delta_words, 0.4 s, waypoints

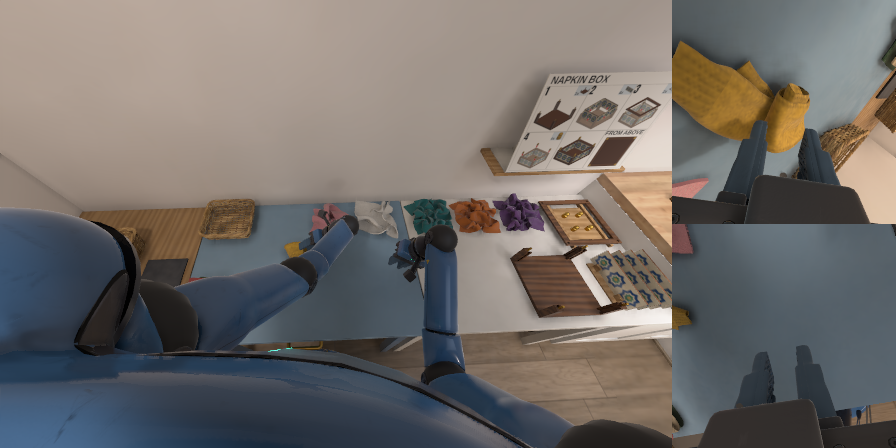R 200 739 341, -29 94 16, 90 32 -28, 22. L -122 852 463, -74 67 1, -65 -70 -30, 30. Base. Camera 1690, 0 83 56, 100 0 0

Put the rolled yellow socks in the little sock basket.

R right 0 L right 4 up 19 near 1 tipright 2 open 11
